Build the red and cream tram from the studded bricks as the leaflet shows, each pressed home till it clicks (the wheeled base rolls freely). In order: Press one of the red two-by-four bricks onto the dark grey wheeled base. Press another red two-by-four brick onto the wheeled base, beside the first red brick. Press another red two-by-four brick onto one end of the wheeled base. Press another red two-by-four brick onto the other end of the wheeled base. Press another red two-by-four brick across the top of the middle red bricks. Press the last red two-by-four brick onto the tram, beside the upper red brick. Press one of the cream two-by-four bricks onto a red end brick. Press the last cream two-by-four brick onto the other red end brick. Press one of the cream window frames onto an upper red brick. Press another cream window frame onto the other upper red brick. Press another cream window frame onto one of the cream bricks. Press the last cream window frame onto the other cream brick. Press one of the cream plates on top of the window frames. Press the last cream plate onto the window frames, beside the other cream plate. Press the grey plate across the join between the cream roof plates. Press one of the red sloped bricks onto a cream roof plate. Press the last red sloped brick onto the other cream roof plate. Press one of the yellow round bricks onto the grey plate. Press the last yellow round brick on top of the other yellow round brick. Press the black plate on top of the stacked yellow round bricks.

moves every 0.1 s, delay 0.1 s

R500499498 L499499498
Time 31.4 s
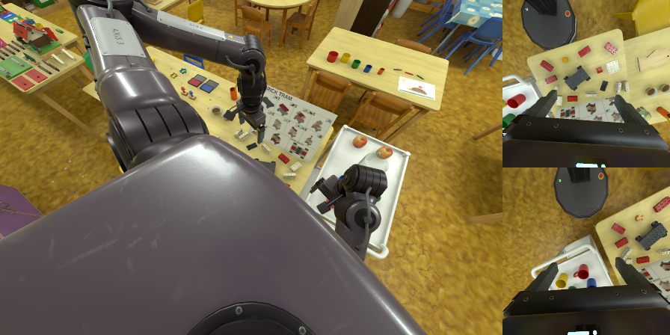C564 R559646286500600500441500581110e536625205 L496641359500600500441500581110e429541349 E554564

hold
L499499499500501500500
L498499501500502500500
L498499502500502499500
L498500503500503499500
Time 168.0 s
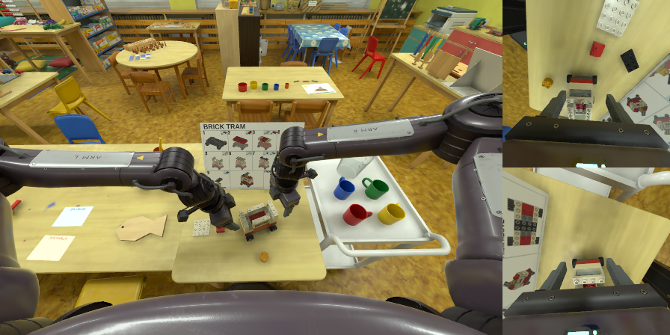C551 R528644327502600500538499407076e590543301 L477640313528595509472500596076e388550291 E499550

R553507516e527501482 L454516501497509513500e496497496
R553505511 L458520501497509513500
R553502507501501499500 L463521500498508511500
R554500502 L470519500499507509500
R555498497500500498500 L477516500499505508500
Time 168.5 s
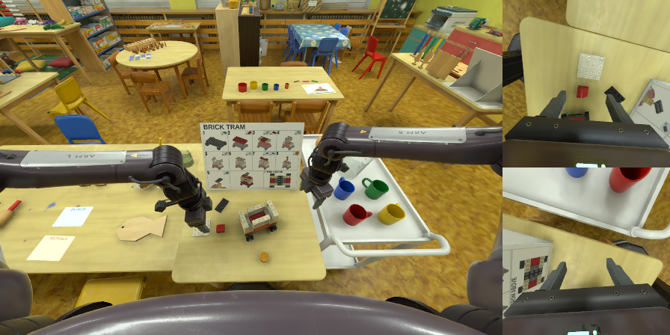C551 R554647334503600501537500407076e603543291 L455649314509600501487500599076e386550289 E499550

R554496494e523499472 L485513500499503506500
R553494492e523504469 L492509500
R553493490501500499500e524509464 L496506499500501501500
R553493489 L498502499
R553493488500500498500
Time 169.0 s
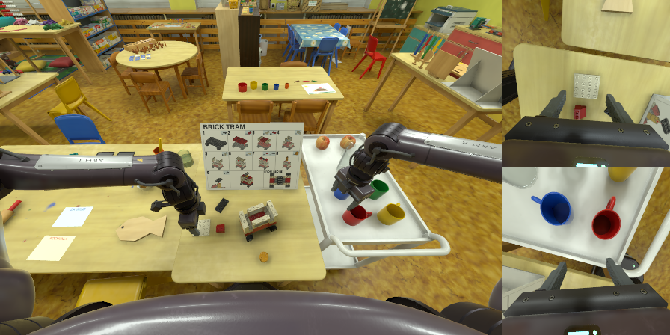C551 R585645331504600502537500407076e618545272 L447656314500600499493501600076e386552290 E499550

R552493489
R552494490
R553493490501500499500
R553493489
R552493489500501498500
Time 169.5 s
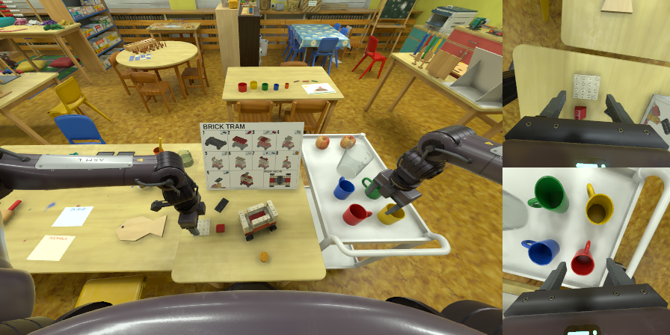C551 R614641325506600502537500407076e625550255 L447656315500600499493501600076e386552291 E499550

R552492489500501498500
R551490489
R551489488
R551488488501500498500
R550487487
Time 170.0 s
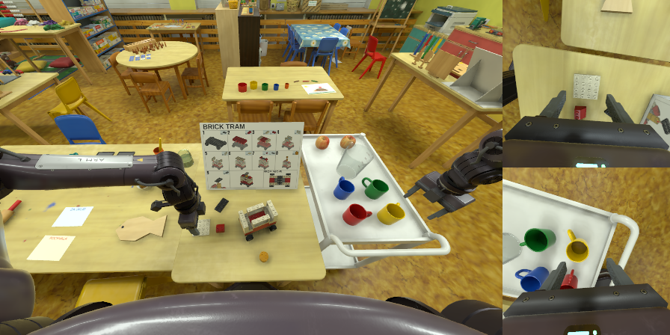C550 R644637319507600502536500407076e626553247 L447656315500600500493500600076e386552291 E499550

R550485486
R548484487500500498500
R546485487
R541489488
R533494490
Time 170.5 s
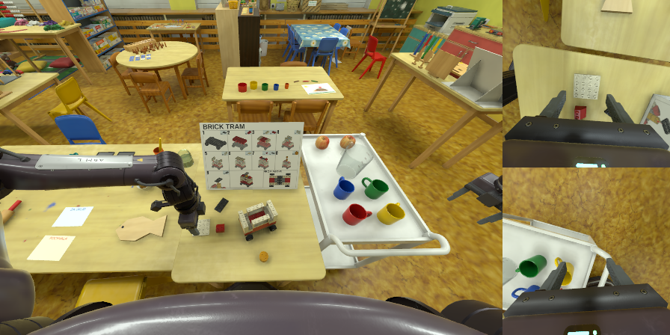C550 R672630312509600503536500407076e626552249 L447656315500600500493500600076e386552291 E499550

R523500493500500498500
R512505496
R504505498
hold
hold
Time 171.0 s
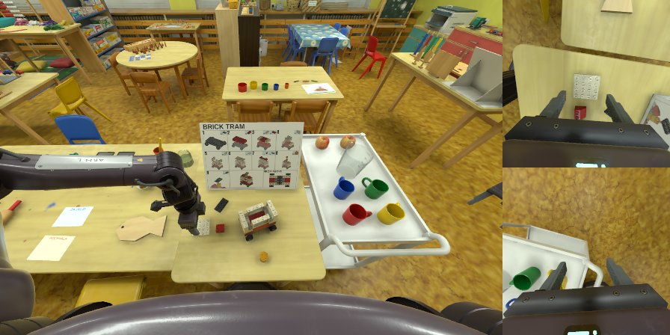C550 R683631309510599503536499407076e624551256 L447656315500600499493500600076e386552291 E499550

hold
R498499499
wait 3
B500500502
B500500509
B501500519
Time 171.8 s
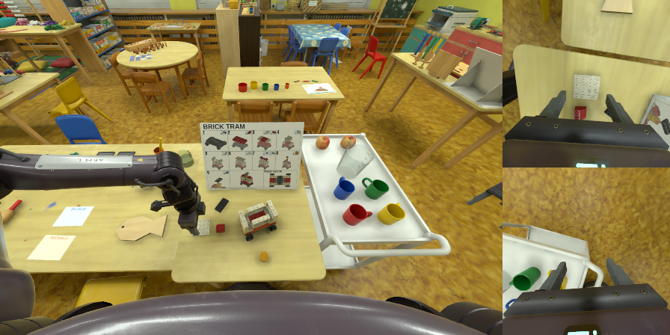C550 R683631309510599503536499407076e624551255 L447656315500600500493500600076e386552291 E499550

L498500500 B502500530
L498500500 B502500539
B502500548
B502499555
B502499562
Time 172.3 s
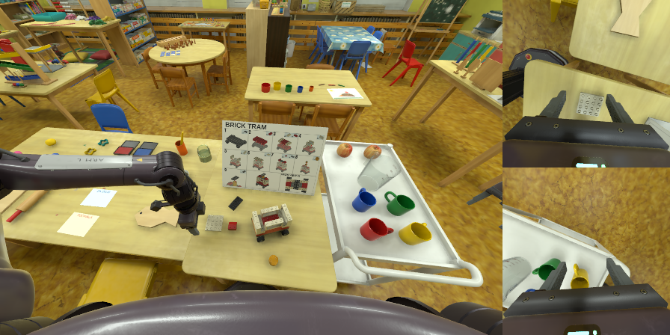C550 R683631309510599503536499407076e625551252 L446656315500600499493501600076e387552293 E499550

B502500567
B503500572
B503499575
B503499577
B503500578
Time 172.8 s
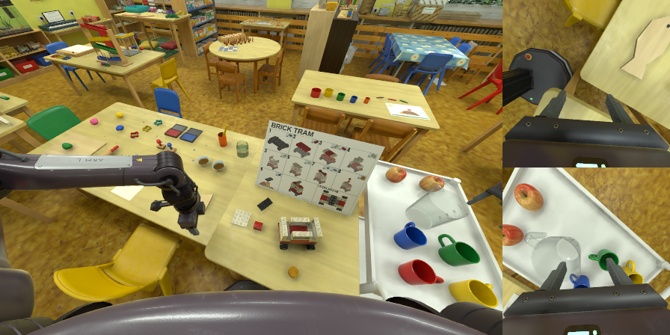C551 R683631309510599503536499407076e625551251 L447656315500600499493501600076e388552294 E499550

B503500577
B503500575
B503500572
B503499567
B503499561
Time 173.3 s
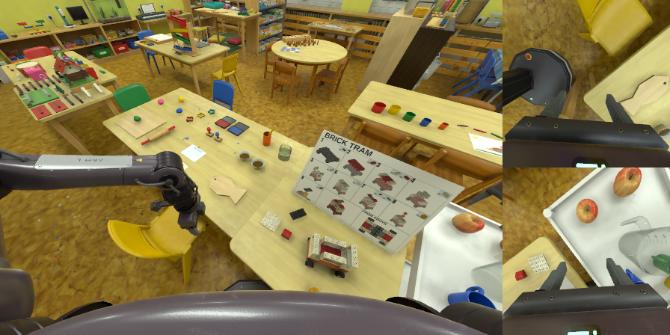C551 R683631309510599503536499407076e625551252 L447656315500600499493500600076e388552293 E499550

B502500554
B502500546
B501500538
B501500529
B501500519
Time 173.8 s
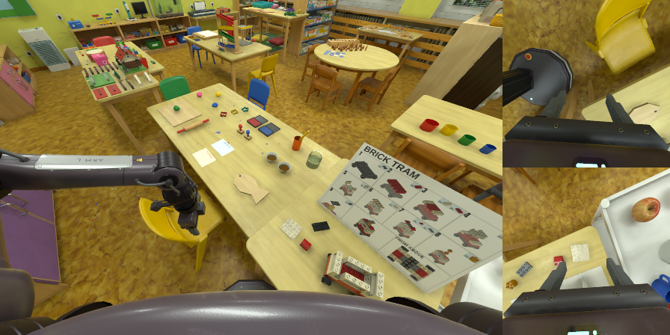C551 R683631309510599503536499407076e625551254 L447656315500600499493500600076e387552292 E499550

B501500509
hold
hold
hold
hold
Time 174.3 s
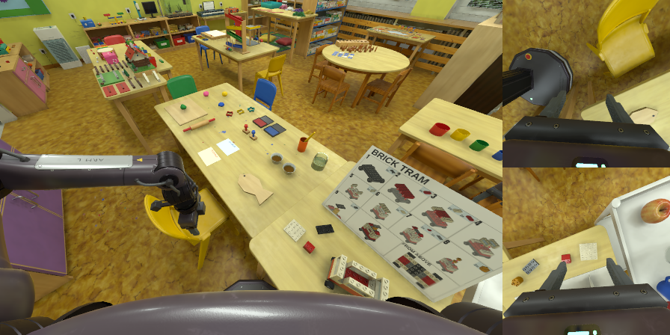C550 R683631309510599503536499407076e624551255 L447656315500600500493500600076e386552291 E499550

hold
hold
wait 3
R498498498
R497498498
hold
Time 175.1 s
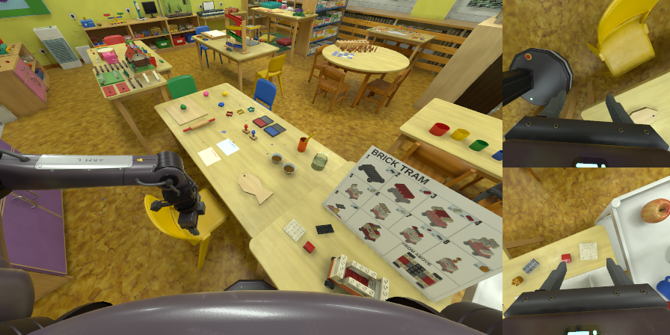C550 R683631309510599503536499407076e624551255 L447656315500600499493500600076e386552291 E499550

hold
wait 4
R497507496
R496519494
R495533492
R495544493501500500500
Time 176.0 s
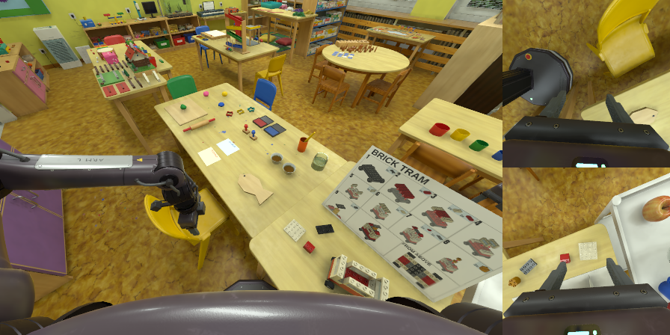C550 R682635308510599503536499407076e625552253 L447656315500600500493500600076e386552291 E499550

R497550495
R498550498
R499543499
R499534499
R499523499
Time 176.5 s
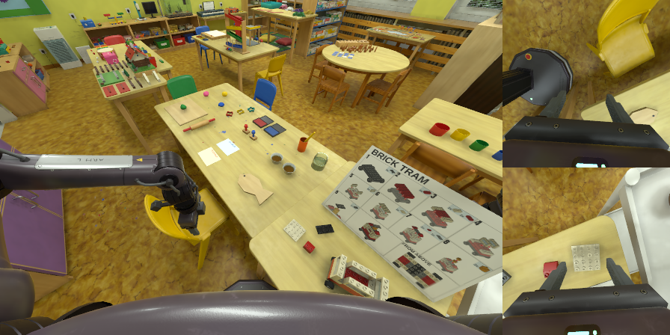C550 R681661306510599503536499407076e623559258 L447656315500600499493500600076e386552291 E499550

R498513499
R498505499
R499501499
hold
hold
